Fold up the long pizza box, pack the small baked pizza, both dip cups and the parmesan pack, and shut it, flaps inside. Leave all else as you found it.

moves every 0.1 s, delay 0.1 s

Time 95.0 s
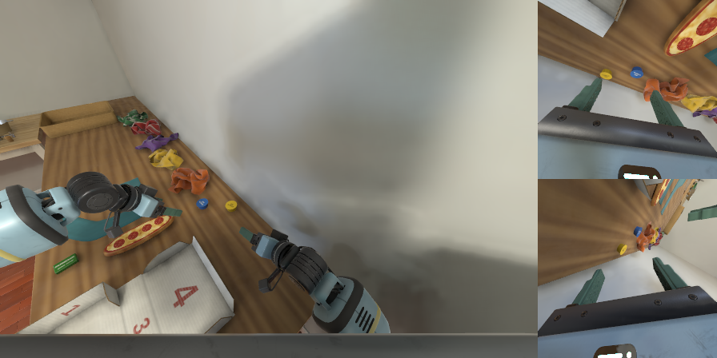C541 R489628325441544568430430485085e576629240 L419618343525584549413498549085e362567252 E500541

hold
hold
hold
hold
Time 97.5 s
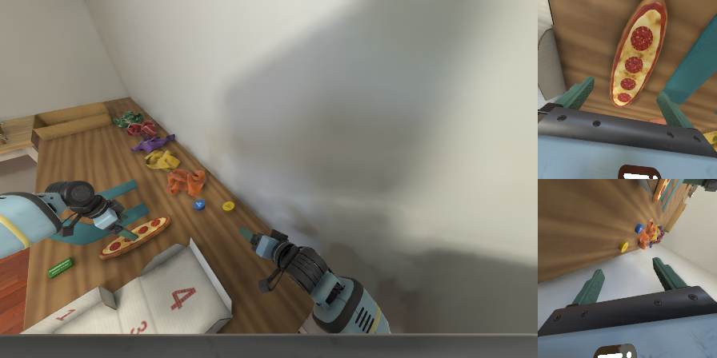C541 R489628325441544568430430485085e576630240 L376643340515598515429500570110e365571257 E500541

L499517501
L498533502500501500500
L499536502e509513509
L499528502500500500463
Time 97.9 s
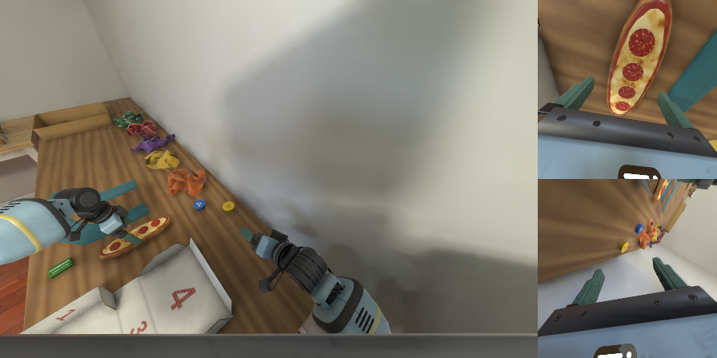C541 R489628325441544568430430485085e576629240 L375652340515598514429500571110e367574258 E500541

L501520502
L504515503
L503507503
hold
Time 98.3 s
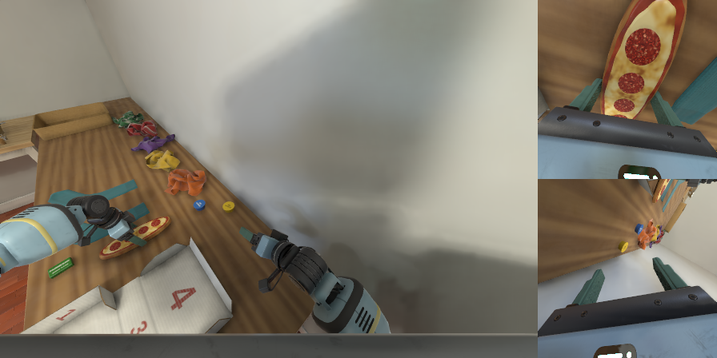C541 R489628326441544568430430485085e576629241 L376660342515598515429500571080e370578262 E500541

hold
hold
hold
hold
